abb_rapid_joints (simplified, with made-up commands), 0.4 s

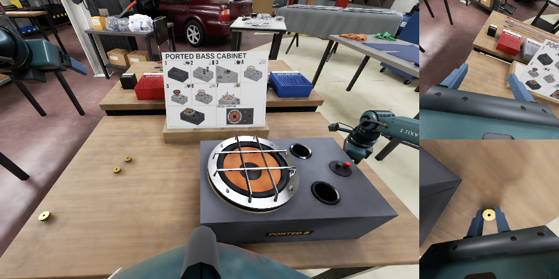R joints 80 59 -103 57 -81 68 -56, 506 -508 24, 1 2 -100, 80 -59 0, 26. L joints 104 71 -85 113 -121 72 55, 554 355 371, 80 13 -58, 16 -99 1, 90. Torso joints 381. Base. Head -2 43. Camera 113 -3 535, 74 -3 -68, -4 -100 0
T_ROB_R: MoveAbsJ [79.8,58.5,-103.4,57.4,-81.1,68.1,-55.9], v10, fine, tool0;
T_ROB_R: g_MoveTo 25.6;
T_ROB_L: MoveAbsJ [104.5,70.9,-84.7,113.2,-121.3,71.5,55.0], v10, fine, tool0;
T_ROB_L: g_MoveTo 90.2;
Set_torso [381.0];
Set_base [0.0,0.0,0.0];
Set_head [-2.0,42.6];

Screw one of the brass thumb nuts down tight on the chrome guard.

T_ROB_R: MoveAbsJ [87.0,62.6,-101.9,66.5,-84.1,75.6,-62.5], v200, fine, tool0;
T_ROB_R: g_MoveTo 16.1;
Set_base [0.1,0.2,0.0];
